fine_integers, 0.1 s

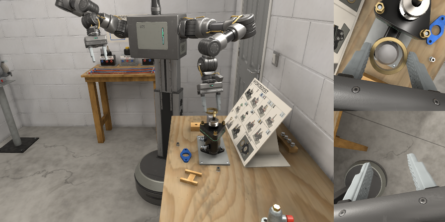R 509 -137 384, 28 33 -90, 77 -64 0, 56. L 532 481 183, 32 21 -93, 54 -84 0, 57. Base. Camera 1542 676 630, -84 -35 -41, -37 93 -3
50870,-13699,38414,-26263,-12270,-5925,5557,53165,48067,18258,-28557,-8422,-5594,5693,0,0,0

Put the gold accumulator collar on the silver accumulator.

50844,-13628,38433,-26264,-12273,-5926,5557,53178,48034,17354,-28600,-8446,-5580,4730,-1,-1,-2
